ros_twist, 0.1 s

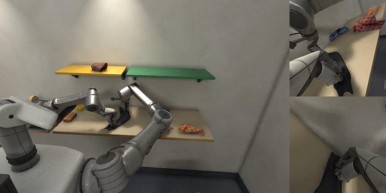R 772 -154 22, 4 0 -100, 99 13 4, 0, tips 19 52 131, 21 64 136, 6 58 135, -11 54 131. L 586 -105 20, 4 -3 -100, -82 58 -5, 0, tips 17 -42 135, 26 -55 136, 6 -54 135, -12 -52 132. Base. Camera -238 -360 622, 91 4 -42, 5 -100 2

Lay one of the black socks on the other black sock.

right_twist: {linear: {x: 0.000, y: 0.000, z: 0.000}, angular: {x: 0.00, y: 0.00, z: 0.00}}
right_gripper: {position: 0.000}
right_thumb: {thumb_x: 0.000, thumb_y: 0.000, thumb_z: 0.000}
right_index: {index_x: 0.000, index_y: 0.000, index_z: 0.000}
right_middle: {middle_x: 0.000, middle_y: 0.000, middle_z: 0.000}
right_ring: {ring_x: 0.000, ring_y: 0.000, ring_z: 0.000}
left_twist: {linear: {x: -0.012, y: 0.007, z: 0.000}, angular: {x: 0.00, y: 0.00, z: 0.00}}
left_gripper: {position: 0.013}
left_thumb: {thumb_x: -0.030, thumb_y: 0.238, thumb_z: 0.039}
left_index: {index_x: 0.013, index_y: -0.182, index_z: 0.011}
left_middle: {middle_x: 0.001, middle_y: -0.092, middle_z: 0.010}
left_ring: {ring_x: 0.000, ring_y: -0.092, ring_z: 0.000}
cmd_vel: {linear: {x: 0.000, y: 0.000}, angular: {z: 0.00}}
